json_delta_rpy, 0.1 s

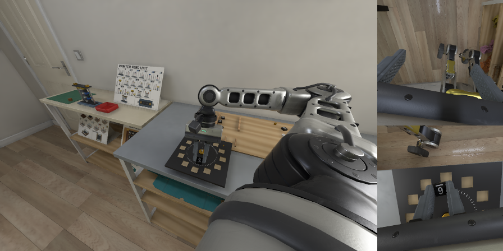R 262 -311 91, -12 28 -95, 88 47 3, 21. L 360 280 317, 0 0 -100, 0 -100 0, 110. Base. Head -49 34. Camera 98 -66 425, 54 -62 -57, -75 -66 0

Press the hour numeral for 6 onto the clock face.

{"right": {"position": {"x": 1.8, "y": 5.0, "z": -5.0}, "rotation": {"roll": 0.3, "pitch": 0.4, "yaw": -2.6}, "grip": 0.00}}
